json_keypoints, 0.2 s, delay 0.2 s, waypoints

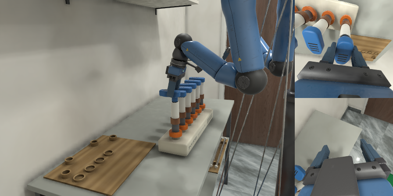R 489 -397 370, 65 -29 -71, -40 -91 0, 94. L 318 254 282, 20 11 -97, -47 88 0, 46. Base. Camera -453 918 542, 80 -54 -27, -57 -82 -5
{"right": {"points": [411.5, -363.2, 455.4, 512.0, -345.4, 370.4, 466.0, -449.6, 370.5]}, "left": {"points": [294.0, 241.6, 399.1, 303.0, 283.2, 282.2, 333.9, 225.4, 282.3]}, "base": [0.0, 0.0, 0.000]}

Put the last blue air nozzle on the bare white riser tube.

{"right": {"points": [412.3, -364.0, 456.2, 512.1, -345.2, 370.6, 466.4, -449.6, 370.2]}, "left": {"points": [294.2, 241.5, 378.0, 305.2, 279.5, 261.1, 332.2, 228.9, 261.3]}, "base": [0.3, -0.5, -0.001]}
